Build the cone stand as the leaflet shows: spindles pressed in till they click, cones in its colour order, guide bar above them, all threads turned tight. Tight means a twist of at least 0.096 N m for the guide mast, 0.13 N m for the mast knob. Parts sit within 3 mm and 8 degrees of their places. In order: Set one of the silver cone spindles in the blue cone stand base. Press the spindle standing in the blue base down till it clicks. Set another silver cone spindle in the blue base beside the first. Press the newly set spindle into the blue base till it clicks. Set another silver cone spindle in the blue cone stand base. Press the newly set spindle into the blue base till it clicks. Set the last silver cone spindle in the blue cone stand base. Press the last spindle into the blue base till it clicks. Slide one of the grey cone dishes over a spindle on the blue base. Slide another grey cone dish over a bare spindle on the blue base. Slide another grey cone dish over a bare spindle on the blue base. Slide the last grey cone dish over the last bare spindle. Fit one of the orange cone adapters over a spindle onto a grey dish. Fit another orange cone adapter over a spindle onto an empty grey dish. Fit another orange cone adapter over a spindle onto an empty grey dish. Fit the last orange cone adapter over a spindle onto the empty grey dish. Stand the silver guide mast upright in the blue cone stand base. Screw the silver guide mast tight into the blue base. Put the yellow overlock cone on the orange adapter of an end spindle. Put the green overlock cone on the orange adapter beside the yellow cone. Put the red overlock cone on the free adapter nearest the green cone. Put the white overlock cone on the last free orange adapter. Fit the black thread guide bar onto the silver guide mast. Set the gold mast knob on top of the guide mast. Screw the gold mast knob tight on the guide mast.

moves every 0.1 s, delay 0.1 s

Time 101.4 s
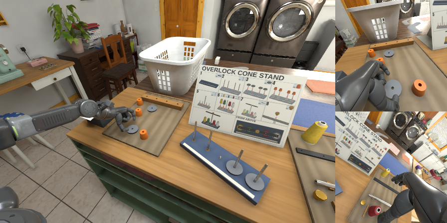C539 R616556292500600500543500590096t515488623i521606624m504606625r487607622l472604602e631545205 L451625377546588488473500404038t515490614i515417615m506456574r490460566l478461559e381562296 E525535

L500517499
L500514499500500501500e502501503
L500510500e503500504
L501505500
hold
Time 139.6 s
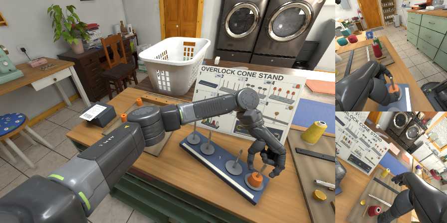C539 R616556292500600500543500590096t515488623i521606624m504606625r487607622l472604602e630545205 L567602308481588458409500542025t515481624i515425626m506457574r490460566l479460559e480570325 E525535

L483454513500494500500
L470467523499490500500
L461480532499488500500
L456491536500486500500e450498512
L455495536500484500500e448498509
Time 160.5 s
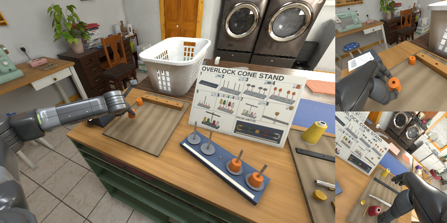C539 R616556292500600500543500590096t515488623i521606624m504606625r487607622l472604602e631545205 L453610385532588535573501431016t515475624i516432625m507457567r490460559l479460554e391564309 E525535

L544478476500512499500
L544479476500512499500m500499498r500499498l500499499e513497512
L544480476500513500500e516497514
L545481476500513500500e517499515
L545482475500514500500e521499516
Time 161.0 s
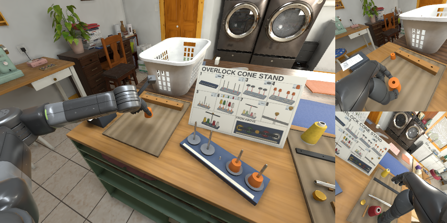C539 R616556292500600500543500590096t515488623i521606624m504606625r487607622l472604602e631545205 L477599373539588526556500417017t515475624i516432625m507456563r490458556l478459552e398564315 E525535

L545482476500514500500e524498517
L545484476500513500500e526498517
L546485475500513500500e530498518
L546484475500513499500e532497517
L545487475499513500500e533497516
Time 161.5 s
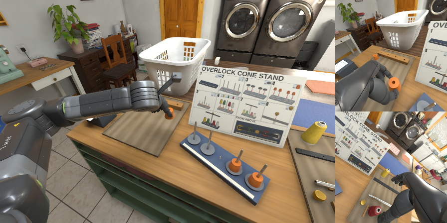C539 R616556292500600500543500590096t515488623i521606624m504606625r487607622l472604602e631545205 L501591360544588517535501406017t515475624i516432625m507456563r490458556l478459552e412562324 E525535

L546487475500512500500e536496515
L546490474500511500500e539497514
L546493474500510499500e541498512
L544497476500509499500e539500510
L536503480500507499500
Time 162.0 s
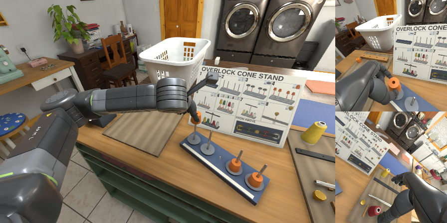C539 R616556292500600500543500590096t515488623i521606624m504606625r487607622l472604602e631545205 L525587347546588507515500401017t515475624i516432625m507456563r490458556l478459552e433561331 E525535

L525511486500506500500
L513511492
L504506496
hold
hold
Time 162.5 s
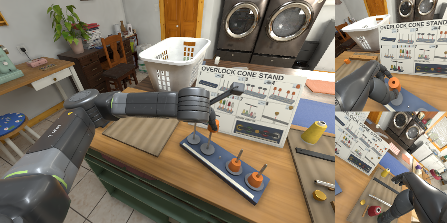C539 R616556292500600500543500590096t515488623i521606624m504606625r487607622l472604602e631545205 L535590342546589504509500400017t515475624i516432625m507456563r490458556l478459552e439563332 E525535

hold
Lt502490498m500499500r499499500l500499499
hold
L497499500
hold
hold
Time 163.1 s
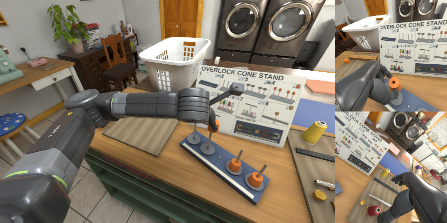C539 R616556292500600500543500590096t515488623i521606624m504606625r487607622l472604602e631545205 L535590342546588504509500400017t516475624i516432625m507455563r490457556l478458551e439563332 E525535

hold
L498500500
L497501500
L496503499
L497504499
L498504499
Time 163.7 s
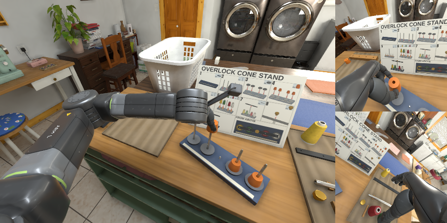C539 R616556292500600500543500590096t515488623i521606624m504606625r487607622l472604602e631545205 L534591342546588504509500400017t516475624i516432625m507455563r490457556l478458551e438564332 E525535

L499504499
L499504499
L499504500
L499504500
L499504500
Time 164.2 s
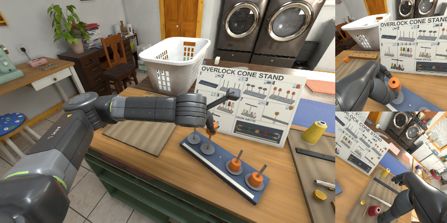C539 R616556292500600500543500590096t515488623i521606624m504606625r487607622l472604602e631545205 L534594342546588504509500400017t516475624i516432625m507455563r490457556l478458551e437566332 E525535

L499503499
hold
hold
hold
L498513500
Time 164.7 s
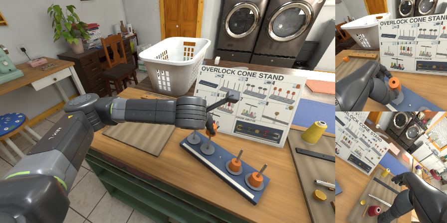C539 R616556292500600500543500590096t515488623i521606624m504606625r487607622l472604602e631545205 L534595342546588504509500400017t516475624i516432625m507455563r490457556l478458551e437566332 E525535

L498527500e496511498
L498536500
L499536500
L499533499
L499527499
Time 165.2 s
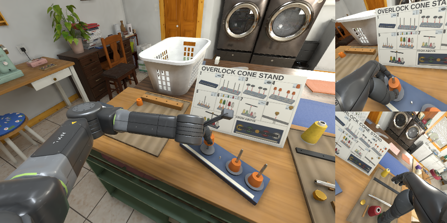C539 R616556292500600500543500590096t515488623i521606624m504606625r487607622l472604602e631545205 L534612342546588504509500400017t516475624i516432625m507455563r490457556l478458551e436574330 E525535

L499522499
L499518499e499506498
L499509500
hold
L498500499
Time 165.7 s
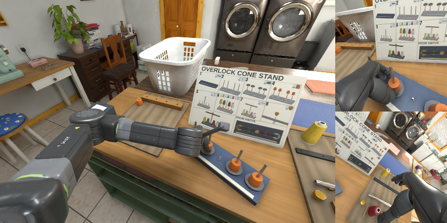C539 R616556292500600500543500590096t515488623i521606624m504606625r487607622l472604602e631545205 L534620342547588504509500400017t516475624i516432625m507455563r490457556l478458551e436578329 E525535

hold
Lt500492498i501508498
L499500500t500497500i500503500
Lt500501500i500499500
Lt500501500i500499500
Lt500502500i500498500
Lt500502500i500498500
Lt500503500i500497500
Lt500503500i500497500m500501503r500501502l500501502
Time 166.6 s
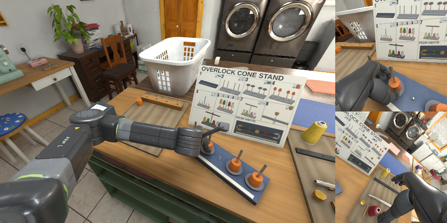C539 R616556292500600500543500590096t515488623i521606624m504606625r487607622l472604602e631545205 L534620342546588504509500400022t516479624i516428625m507455563r490457556l478458551e436578329 E525535

L499498499t499502500m500501506r501503504l500501503
Li499498500m500500506r500502506l500501503
Lt499501500m499500506r500501504l501502505
Lm499501505l501501503
L499496500m500501504r500500502l500500503
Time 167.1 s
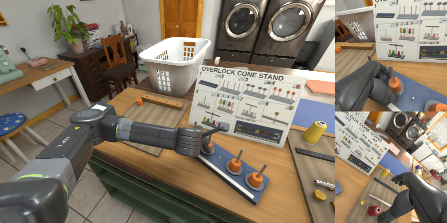C539 R616556292500600500543500590096t515488623i521606624m504606625r487607622l472604602e631545205 L534620342546588504509500400026t515481624i515425625m506456572r490460562l478460556e436578329 E525535

L499485500r500500502l500500502
L499471500r500500502
L499458500r500500502
L498451500r500500502l501500501e503475506
L496448502500499500500e502473505
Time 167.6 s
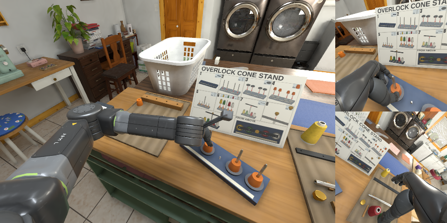C539 R616556292500600500543500590096t515488623i521606624m504606625r487607622l472604602e631545205 L534604342547588504509500400026t515481624i515425625m506457574r490460565l478460559e436571331 E525535

L491452508500498500500e497474503
L480465519500496500500l500501501e483481500
L469480530500494500500e473489496
L464491536500493500500e468496493
L463497538500493500500e469498491
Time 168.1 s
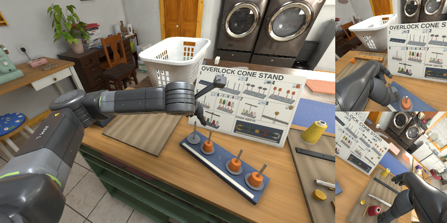C539 R616556292500600500543500590096t515488623i521606624m504606625r487607622l472604602e631545205 L523589353546588508517500401026t515481624i515425625m506457574r490460566l478461560e427562330 E525535

L464502537500492500500e472500491
L464503537500492500500e474501491
L464505537500492500500e477502491
L463507537500491500500e479502491
L464508536501490500500e483501492
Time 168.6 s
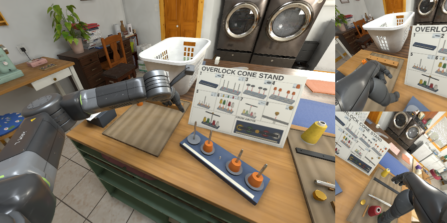C539 R616556292500600500543500590096t515488623i521606624m504606625r487607622l472604602e631545205 L504591373544589514531499405026t515481624i515425625m506457574r490460566l478461560e414563325 E525535

L464509536501490500500
L465508536501490500500
L465509536500490500500
L465511536500490500500
L465511535501491500500
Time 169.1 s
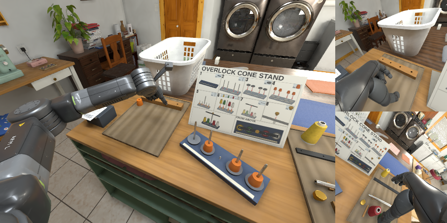C539 R616556292500600500543500590096t515488623i521606624m504606625r487607622l472604602e631545205 L486597393541589522547500412026t515481624i515425625m506457574r490460566l478461560e409564322 E525535

L465512535501491500500e497500498
L465511535501491500500
L465512535500491500500
L466514535500491500500
L467514535501491500500
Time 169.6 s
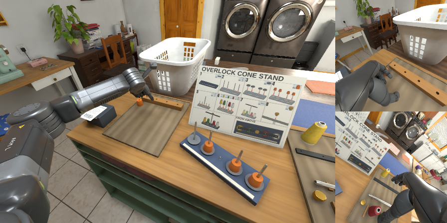C539 R616556292500600500543500590096t515488623i521606624m504606625r487607622l472604602e631545204 L468604412537589528560499420026t515481624i515425625m506457574r490460566l478461560e409566322 E525535

L467515535501492500500
L469516532501493500500
L471516529501494500500e514503507
L477516523501495500500
L484513516
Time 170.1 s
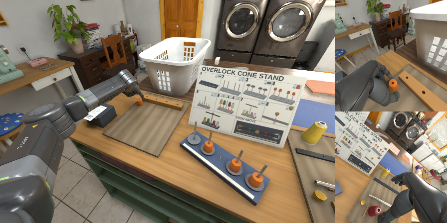C539 R616556292500600500543500590096t515488623i521606624m504606625r487607622l472604602e631545204 L452613429534588532569500428026t515481624i515425625m506457574r490460566l478461560e415568325 E525535

L493508508500498500500
hold
hold
hold
hold
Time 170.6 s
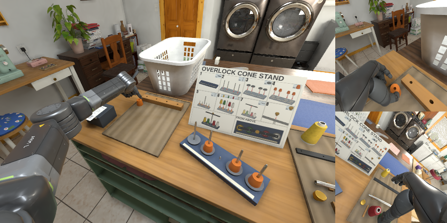C539 R616556292500600500543500590096t515488623i521606624m504606625r487607622l472604602e631545204 L450616431533588533571500429026t515481624i515425625m506457574r490460566l478461560e418569326 E525535

hold
L501499499
hold
hold
L501498499
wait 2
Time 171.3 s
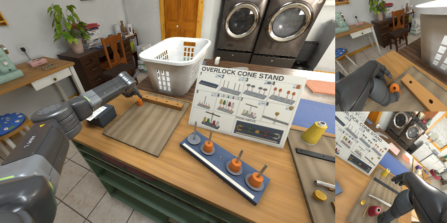C539 R616556292500600500543500590096t515488623i521606624m504606625r487607622l472604602e631545204 L450616431533588533571500429026t515481624i515425625m506457574r490460566l478461560e418569326 E525535

L499507499
L500516499
L500520498
L500517499
L499513499
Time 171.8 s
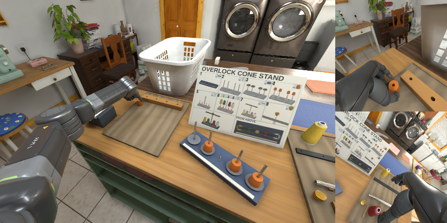C539 R616556292500600500543500590096t515488623i521606624m504606625r487607622l472604602e631545204 L450623431533588533571500429026t515481624i515425625m506457574r490460566l478461560e419572325 E525535

L500509499
L500504499
L500501499
L500499499
hold
Lt500497500i500503500
Lt500495500i500505500
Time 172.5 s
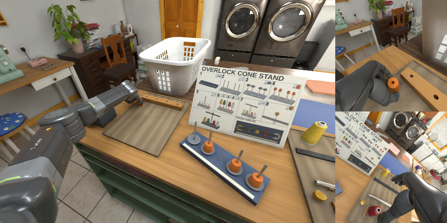C539 R616556292500600500543500590096t515488623i521606624m504606625r487607622l472604602e631545204 L450626431533588533571500429025t515481624i515425625m506457574r490460566l478461560e420574325 E525535

Li500505500
Lt500496500i500505500
Lt500496500i500505500
Lt500499500i501502500
Lt500495499i501506499m500500499r500500499l501500499
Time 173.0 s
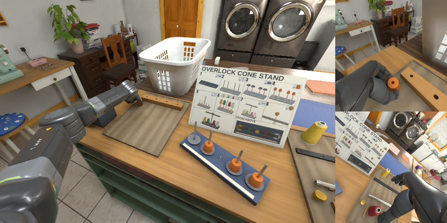C539 R616556292500600500543500590096t515488623i521606624m504606625r487607622l472604602e631545204 L450626431533588533571500429018t515476625i515430626m507457574r490460566l478461560e420574325 E525535

Lt500491498i501510498m500500497r500500497l501500497
L500497499500501500500t500489497i501511497
L502485497500502500500t501487497i502512497m500500497r500500497l501500497
L505472493501502500500m500500497r500500497l501500497
L514464483501504500500i501512497m500500497e483485496
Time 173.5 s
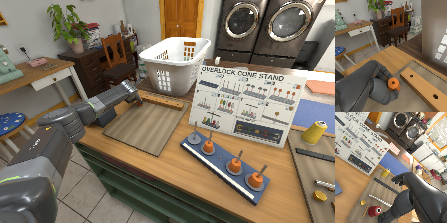C539 R616556292500600500543500590096t515488623i521606624m504606625r487607622l472604602e631545204 L451622430534588532569500428016t515475624i516432625m507457570r490460562l479461556e417572325 E525535

L523464474500507500500m500500497r500500497l500500498e481485494
L530468467499509500500e482488493
L533472464499510500500m500500497r500499497l500499498e485491494
L535476463500510500500e488492495
L536478462500511500500m500500497l500499498
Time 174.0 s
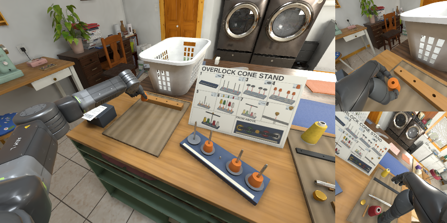C539 R616556292500600500543500590096t515488623i521606624m504606625r487607622l472604602e631545204 L465606416538588528559500419016t515476624i515432625m507456566r490460558l479460553e408565322 E525535

L536481461499511500500
L536482461499512499500m500499498r500499499l500499499
L537483460500512499500
L537484460500512500500
L537486460499512500500m500499500r499499499l500499499e505495503
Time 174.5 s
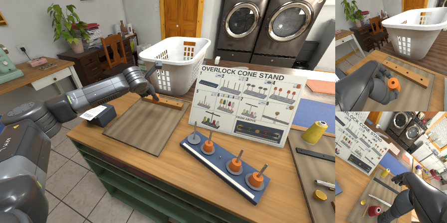C539 R616556292500600500543500590096t515488623i521606624m504606625r487607622l472604602e631545204 L482598397542588521544500410017t515476624i515432625m507456563r490459557l478459551e407564321 E525535

L537486460499512500500e508493505
L537488460500512500500
L538489460500511500500
L538490460500510500500
L537491460499510500500
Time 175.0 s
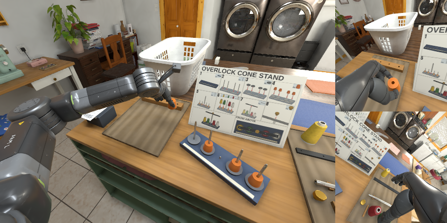C539 R616556292500600500543500590096t515488623i521606624m504606625r487607622l472604602e631545205 L504591375545588511523501403017t515476624i515432625m507455563r490458556l478458551e413563325 E525535

L536493461499509500500e522497510
L534495463500508499500e522497509
L527500469500506499500
L519504478500504500500
L510504488
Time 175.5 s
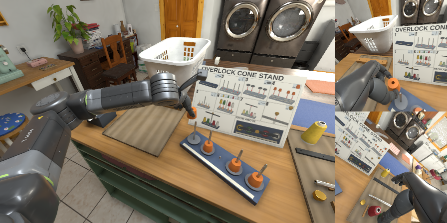C539 R616556292500600500543500590096t515488623i521606624m504606625r487607622l472604602e631545205 L520590357547588505510500400017t515476624i515432625m507455563r490458556l478458551e423563329 E525535

hold
hold
hold
hold
hold
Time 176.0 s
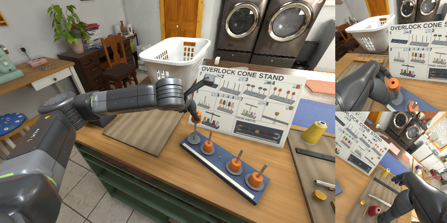C539 R616556292500600500543500590096t515488623i521606624m504606625r487607622l472604602e631545205 L522590355547588504509500400017t515476624i515432625m507455563r490458556l478458551e424563329 E525535

L498499500
hold
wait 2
L499500499
L499502500
L499504500
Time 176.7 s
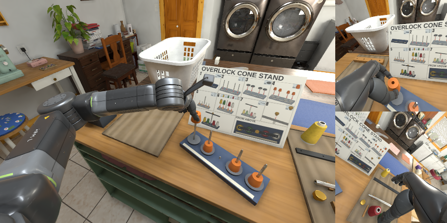C539 R616556292500600500543500590096t515488623i521606624m504606625r487607622l472604602e631545205 L522591355547588504509500400017t515476624i515432625m507455563r490458556l478458551e424563329 E525535

L499504500
L499503499
L499503499
L499504499
L499504500
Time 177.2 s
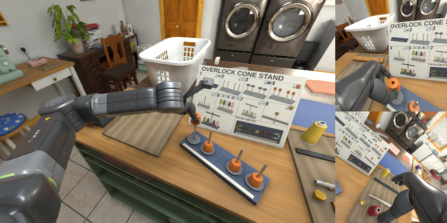C539 R616556292500600500543500590096t515488623i521606624m504606625r487607622l472604602e631545205 L522593355547588504508500400017t515476624i515432625m507455563r490458556l478458551e424565329 E525535

L499504500
L499504500
L499503499
hold
hold
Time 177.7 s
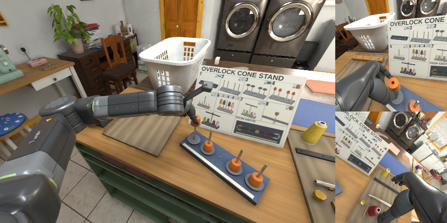C539 R616556292500600500543500590096t515488623i521606624m504606625r487607622l472604602e631545205 L522596355547588504509500400017t515475624i515432625m507455563r490458556l478458551e423566328 E525535

hold
L499513499
L499527499e498510498
L499536499
L499535500
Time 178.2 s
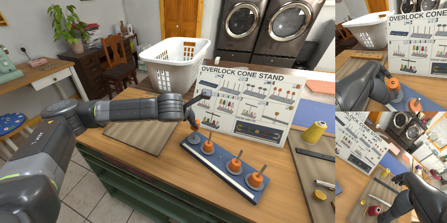C539 R616556292500600500543500590096t515488623i521606624m504606625r487607622l472604602e631545205 L522605355546588504509500400017t516475624i515432625m507455563r490458556l478458551e423569328 E525535

L499533499
L499528499
L499522499t499488497r500499500
L499517499
L499510499
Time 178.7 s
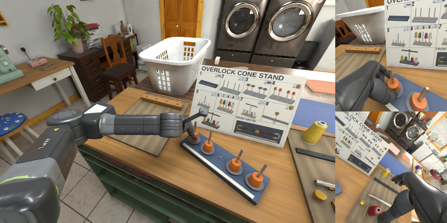C539 R616556292500600500543500590096t515488623i521606624m504606625r487607622l472604602e631545205 L522619355547588504509500400017t515475624i515432625m507455563r490457556l478458550e422577326 E525535

hold
hold
Rt500505501i500495501m500494500r500495500l500496502 Lt500494499i501506499
Rt500511501i500489501m500489500r500489500l500492504 Lt500501500i500501500
Rt500511501i500487501m500488500r500488500l500493504 Li500499500
Rt500512500i500488500m500488500r500488500l500495502 Lt500502500i500499500
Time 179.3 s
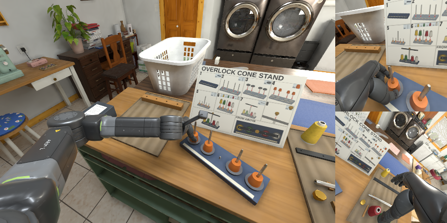C539 R616556292500600500543500590086t515496624i521596626m504598625r488598622l472598605e631545205 L522620355547588504509500400019t515477624i515431625m507455563r490457556l478458550e423577326 E525535

Rt500512500i500489500m500488500r500488500l501494503 Lt500502500i500498500
Rt500512500i500489500m500488500r500488500l501492503 Lt500503500i500498500
Rt500512500i500489500m500488500r500488500l500488502 Lt500504500i500495500m500501504r500502503l500501503
Rt500511500i500489500m500488500r500488500l500486501 Lt500503500i500496500m500502507r500503504
Rt500510500i500488500m500488500r500488500l500489500 Lm500502507r500501506l501502506
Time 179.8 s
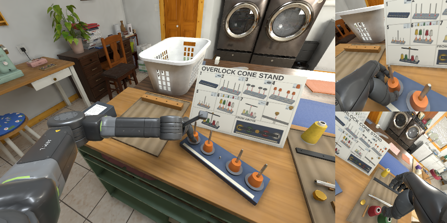C539 R616556292500600500543500590053t515513624i521580626m504581625r488581622l473587609e631545205 L522620355547588504509500400024t515480624i515427626m507455564r490458557l478459551e422577326 E525535

Rt500509500i500494500m500495500r500495500l500489500 Lm500500506r500500504l501501503
Rt500502500i500496500m500496500r500496500l500496500 Lm500500505r500500502
Rt500503500l500496500 Lr500500502l500500502
Rt500506499i500495499m500497500 Lr500500502
Rt500502500i500499500m500499500 Lr500500502
